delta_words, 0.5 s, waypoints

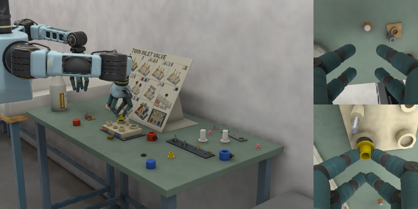R -163 513 1723, -12 97 20, -86 0 -51, 10, tips 19 -13 131, 19 13 131, -19 6 130, -19 -6 130. L -354 448 1901, 0 100 0, 51 0 -86, 26, tips 19 21 131, 19 -21 131, -19 -21 131, -19 21 131. Base. Camera 1354, 0 27 96, 100 1 0

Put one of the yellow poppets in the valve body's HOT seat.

R right 2 down 1 near 1 tipaway 0 close 10t500505498i500492497m500494497r500506497 L right 0 tipaway 0 open 1t500501500i500499499m500499499r500501499
